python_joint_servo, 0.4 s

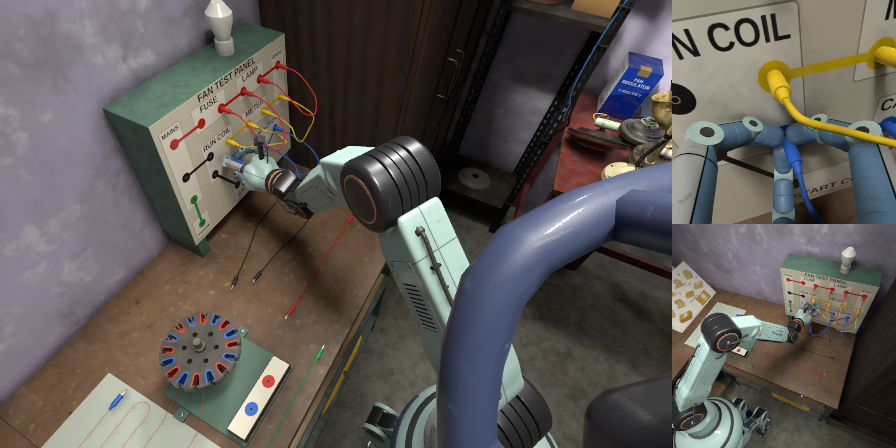R joints 28 35 100 156 47 -34, 675 -293 221, 97 -19 -15, -25 -75 -61, 5, tips 0 -9 132, 10 5 133, -10 5 133. Torso joints 265. Base. Camera 140 236 852, 26 -58 -77, -88 -46 5
arm.servo_j([0.492, 0.611, 1.746, 2.731, 0.820, -0.592])
arm.gripper.move(0.005)
arm.move_thumb(0.000, -0.009, 0.132)
arm.move_index(0.010, 0.005, 0.133)
arm.move_middle(-0.010, 0.005, 0.133)
torso.move(0.265)
base.move(0.000, 0.000, 0.000)

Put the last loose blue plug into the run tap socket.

arm.servo_j([0.493, 0.610, 1.749, 2.730, 0.822, -0.592])
arm.gripper.move(0.010)
arm.move_thumb(0.000, -0.013, 0.134)
arm.move_index(-0.014, 0.002, 0.115)
arm.move_middle(0.013, 0.003, 0.117)
